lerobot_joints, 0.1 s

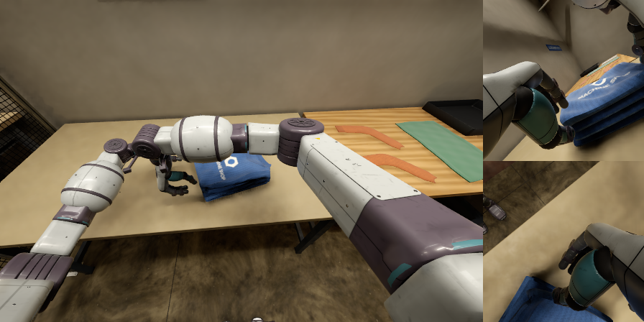R joints 92 3 -91 88 72 -90 -21, 571 183 100, 18 -62 -77, -21 74 -64, 37, tips 21 29 153, 29 86 154, 6 87 154. L joints 48 38 -21 75 119 -69 -81, 749 235 109, 18 -65 -74, -20 71 -67, 36, tips 21 -30 153, 30 -86 154, 6 -86 154. Torso joints 505. Base. Head -5 48. Camera 177 -7 673, 67 -6 -74, -9 -100 0
{"right_j1.pos": 92.5, "right_j2.pos": 2.5, "right_j3.pos": -90.8, "right_j4.pos": 87.5, "right_j5.pos": 72.1, "right_j6.pos": -90.4, "right_j7.pos": -20.6, "right_grip.pos": 31, "right_thumb_x.pos": 21.3, "right_thumb_y.pos": 29.2, "right_thumb_z.pos": 152.9, "right_index_x.pos": 29.5, "right_index_y.pos": 86.0, "right_index_z.pos": 154.3, "right_middle_x.pos": 5.6, "right_middle_y.pos": 86.5, "right_middle_z.pos": 154.4, "left_j1.pos": 48.1, "left_j2.pos": 37.5, "left_j3.pos": -20.6, "left_j4.pos": 75.2, "left_j5.pos": 118.9, "left_j6.pos": -69.0, "left_j7.pos": -81.4, "left_grip.pos": 30, "left_thumb_x.pos": 21.2, "left_thumb_y.pos": -29.7, "left_thumb_z.pos": 153.2, "left_index_x.pos": 29.8, "left_index_y.pos": -86.4, "left_index_z.pos": 154.4, "left_middle_x.pos": 5.8, "left_middle_y.pos": -86.1, "left_middle_z.pos": 154.4, "t1.pos": 504.9, "forward.pos": 0.0, "left.pos": 0.0, "turn_left.pos": 0.0, "pan.pos": -5.0, "tilt.pos": 48.0}

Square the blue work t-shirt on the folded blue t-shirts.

{"right_j1.pos": 92.5, "right_j2.pos": 2.6, "right_j3.pos": -90.8, "right_j4.pos": 87.6, "right_j5.pos": 72.1, "right_j6.pos": -90.4, "right_j7.pos": -20.5, "right_grip.pos": 34, "right_thumb_x.pos": 21.3, "right_thumb_y.pos": 27.2, "right_thumb_z.pos": 152.9, "right_index_x.pos": 29.5, "right_index_y.pos": 89.0, "right_index_z.pos": 154.3, "right_middle_x.pos": 5.6, "right_middle_y.pos": 89.5, "right_middle_z.pos": 154.3, "left_j1.pos": 48.1, "left_j2.pos": 37.6, "left_j3.pos": -20.5, "left_j4.pos": 75.2, "left_j5.pos": 118.9, "left_j6.pos": -69.1, "left_j7.pos": -81.4, "left_grip.pos": 33, "left_thumb_x.pos": 21.2, "left_thumb_y.pos": -27.7, "left_thumb_z.pos": 153.2, "left_index_x.pos": 29.8, "left_index_y.pos": -88.4, "left_index_z.pos": 154.4, "left_middle_x.pos": 5.8, "left_middle_y.pos": -88.1, "left_middle_z.pos": 154.4, "t1.pos": 504.9, "forward.pos": 0.0, "left.pos": 0.1, "turn_left.pos": 0.0, "pan.pos": -4.9, "tilt.pos": 48.0}
